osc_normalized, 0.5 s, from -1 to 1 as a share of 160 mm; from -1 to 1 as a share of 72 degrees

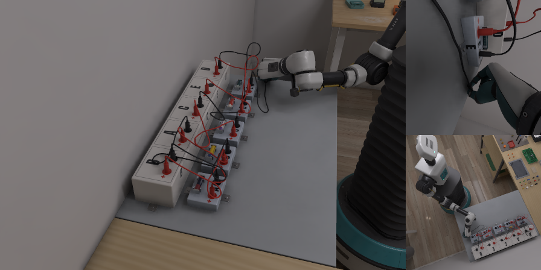R 471 -395 834, -37 -61 -70, 84 -54 2, 0, tips 15 37 124, 17 59 126, 6 44 69, -10 40 61, -21 40 55. Base. Camera 1235 640 1576, -33 -71 -63, -90 44 -2

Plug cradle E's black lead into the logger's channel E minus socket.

[0.009, 0.003, 0.197, 0.020, -0.013, 0.000, 0.99, 0.000, -0.013, 0.008, -0.004, 0.016, 0.008, 0.000, 0.001, -0.033, 0.001, 0.003, -0.023, -0.004, 0.003, -0.017, 0.000, 0.000, 0.000]
